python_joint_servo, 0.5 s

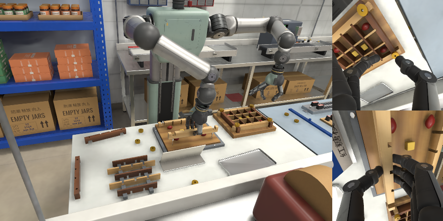R joints 98 8 -121 87 -63 25 -11, 463 -33 96, -28 0 -96, -96 1 28, 12, tips 0 -17 145, 23 14 146, 0 13 146, -23 14 147. L joints 132 85 -138 120 -83 0 -5, 378 455 171, 0 0 -100, 62 78 0, 28, tips 0 24 145, 23 -101 131, 0 -22 147, -23 -103 129. Torso joints 784. Base. Camera 1252 -458 713, -81 29 -50, 31 95 4
right.servo_j([1.710, 0.141, -2.115, 1.527, -1.107, 0.433, -0.191])
right.gripper.move(0.012)
right.move_thumb(0.000, -0.017, 0.145)
right.move_index(0.023, 0.014, 0.146)
right.move_middle(0.000, 0.013, 0.146)
right.move_ring(-0.023, 0.014, 0.147)
left.servo_j([2.312, 1.484, -2.410, 2.089, -1.452, 0.002, -0.093])
left.gripper.move(0.028)
left.move_thumb(0.000, 0.024, 0.145)
left.move_index(0.023, -0.101, 0.131)
left.move_middle(0.000, -0.022, 0.147)
left.move_ring(-0.023, -0.103, 0.129)
torso.move(0.784)
base.move(0.000, 0.000, 0.000)

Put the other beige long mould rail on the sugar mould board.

right.servo_j([1.705, 0.145, -2.114, 1.543, -1.096, 0.401, -0.186])
right.gripper.move(0.000)
right.move_thumb(0.000, 0.003, 0.135)
right.move_index(0.023, 0.004, 0.143)
right.move_middle(0.000, 0.003, 0.143)
right.move_ring(-0.023, 0.003, 0.143)
left.servo_j([2.312, 1.483, -2.410, 2.089, -1.451, 0.002, -0.093])
left.move_thumb(0.000, 0.024, 0.144)
left.move_index(0.023, -0.103, 0.128)
